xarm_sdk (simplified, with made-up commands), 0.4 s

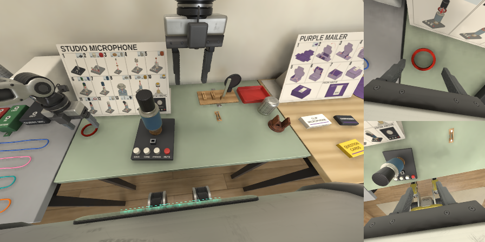R 372 -58 288, -17 2 -99, 1 -100 -2, 57. L 432 375 44, -1 0 -100, -1 -100 0, 90. Base. Head -6 55. Camera 112 -7 476, 57 -6 -82, -10 -99 0
right.set_servo_cartesian([372.4, -57.8, 287.6, -178.9, 9.9, 0.9])
right.set_gripper_position(439)
left.set_servo_cartesian([432.1, 375.3, 44.3, 179.9, 0.4, -0.7])
left.set_gripper_position(693)
base.move(0.0, 0.0, 0.0)
head.move(-6.0, 55.0)

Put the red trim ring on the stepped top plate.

right.set_servo_cartesian([355.0, -170.5, 284.1, -179.2, 6.0, 6.8])
left.set_servo_cartesian([437.2, 376.8, 38.3, 179.8, -0.1, -0.2])
